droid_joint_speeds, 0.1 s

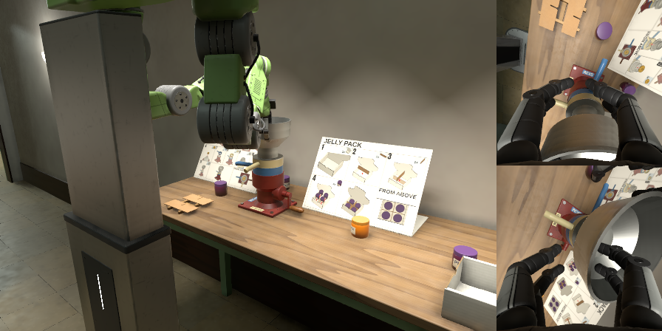R joints -30 -15 75 66 44 -127 45, 510 43 1102, 37 19 -91, 79 46 41, 52, tips 19 -34 146, 18 35 147, -18 33 147, -18 -33 147. L joints 0 -6 87 33 63 -152 -99, 530 197 1080, 0 0 -100, 95 30 0, 16, tips 18 16 147, 18 -16 147, -18 -48 147, -18 47 146. Torso joints 809. Base. Camera -495 -734 1344, 73 62 -27, 64 -77 -3

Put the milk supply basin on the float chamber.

[0.00, 0.00, 0.00, 0.00, 0.00, 0.00, 0.00, 0.53, 0.000, 0.000, 0.000, 0.000, 0.000, 0.000, 0.000, 0.000, 0.000, 0.000, 0.000, 0.000, 0.00, 0.00, 0.00, 0.00, 0.00, 0.00, 0.00, 0.87, 0.000, 0.000, 0.000, 0.000, 0.000, 0.000, 0.000, 0.000, 0.000, 0.000, 0.000, 0.000, 0.000, 0.000, 0.000, 0.00]
